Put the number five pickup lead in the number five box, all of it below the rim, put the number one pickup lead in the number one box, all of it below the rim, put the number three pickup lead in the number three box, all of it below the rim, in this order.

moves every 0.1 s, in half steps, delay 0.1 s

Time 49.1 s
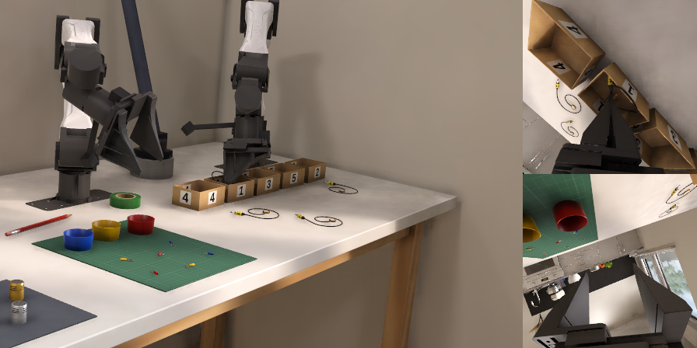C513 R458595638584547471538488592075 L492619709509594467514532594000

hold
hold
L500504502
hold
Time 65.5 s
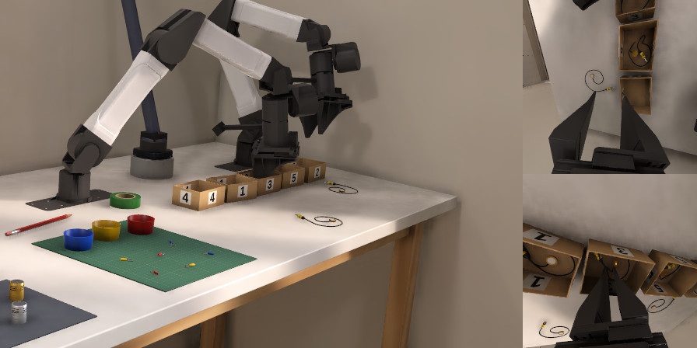C513 R509619729510599513507486599012 L540596764515594470444533576045

hold
hold
hold
R496506496
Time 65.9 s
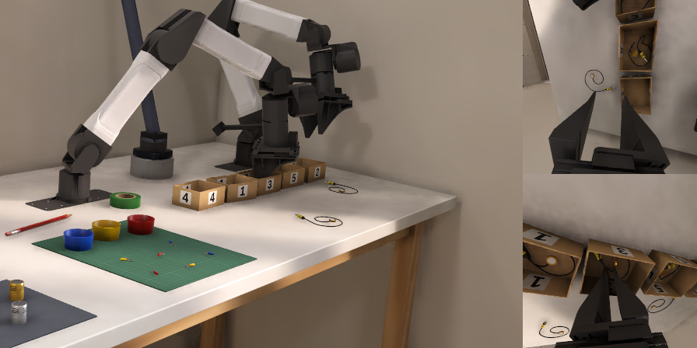C513 R509619729510599513507486599012 L540596764515594470444533576045

R496488496
R495464494498500502500
R496436498504500496500
R498416500509500487513
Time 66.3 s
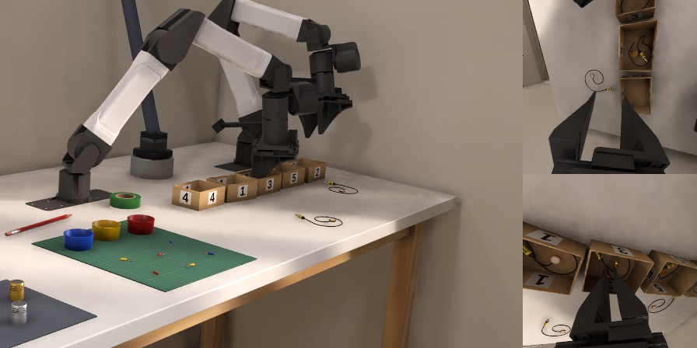C513 R508616729509599512507487599012 L540596764515594470444533576045

R498406502512500477500
R500408500513502470522
R498422498507502475500
R494442501502500484500
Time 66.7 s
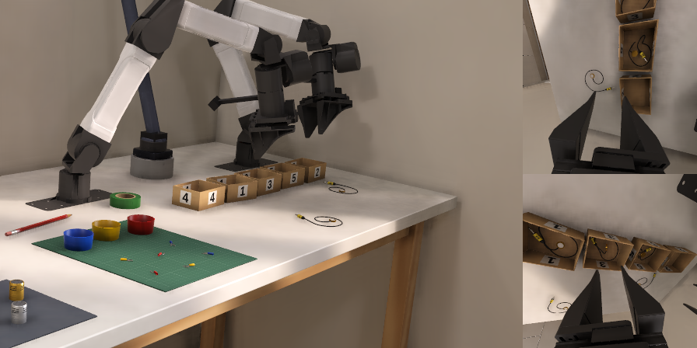C513 R508600728522596519506480598045 L540596764515594470444533576045

R498468498
hold
R498492500
hold
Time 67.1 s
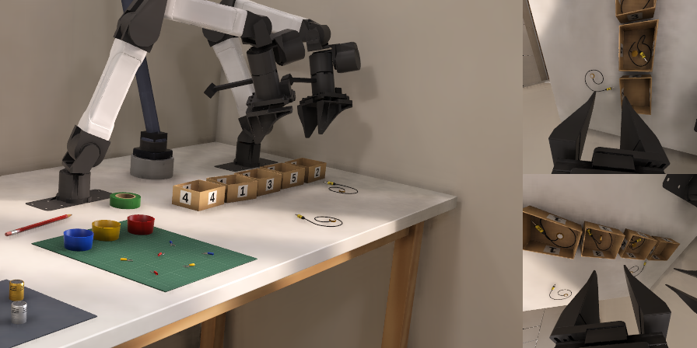C513 R507593728528594520504478598045 L540596764515594470444533576045

R500494500
hold
hold
hold
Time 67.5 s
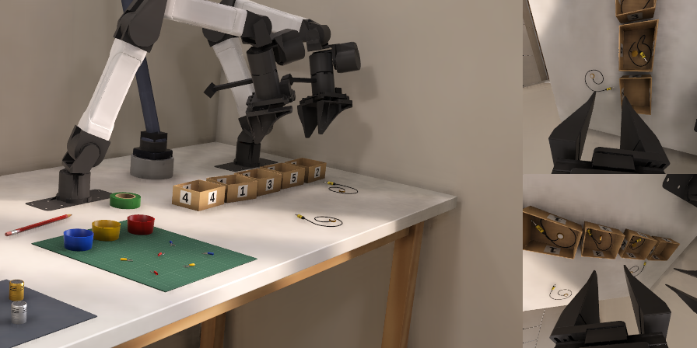C513 R507593728528594520504478598045 L540596764515594470444533576045

hold
hold
hold
hold
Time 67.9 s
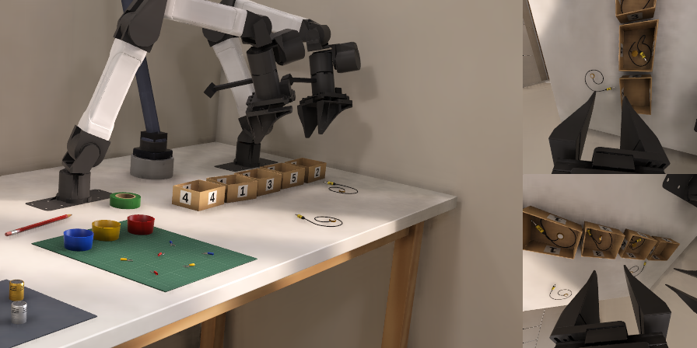C513 R507593728528594520504478598045 L540596764515594470444533576045

hold
hold
hold
hold
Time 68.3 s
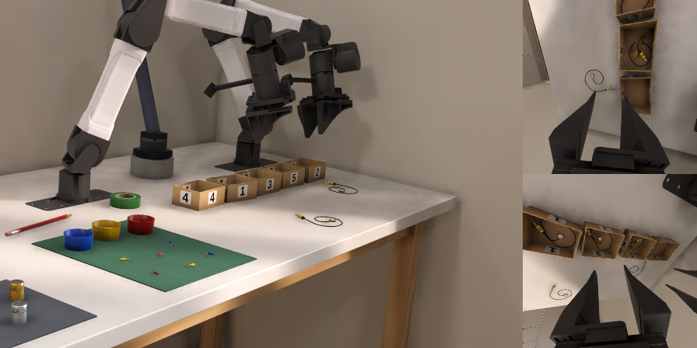C513 R507593728528594520504478598045 L540596764515594470444533576045

hold
hold
hold
hold
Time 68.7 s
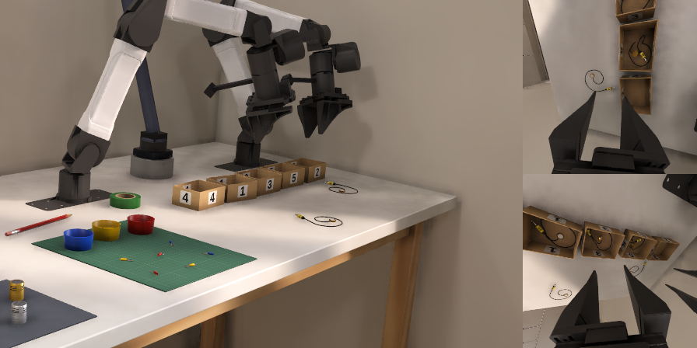C513 R507593728528594520504478598045 L540596764515594470444533576045

hold
hold
hold
hold
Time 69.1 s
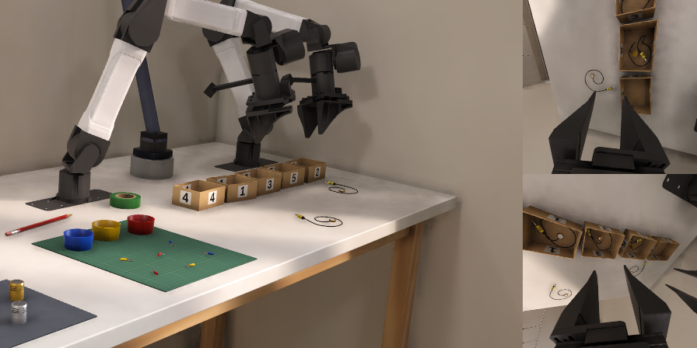C513 R507593728528594520504478598045 L540596764515594470444533576045

hold
hold
hold
hold
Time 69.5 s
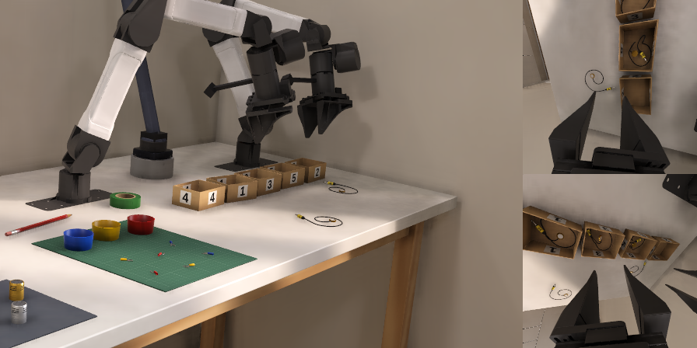C513 R507593728528594520504478598045 L540596764515594470444533576045

hold
hold
hold
hold
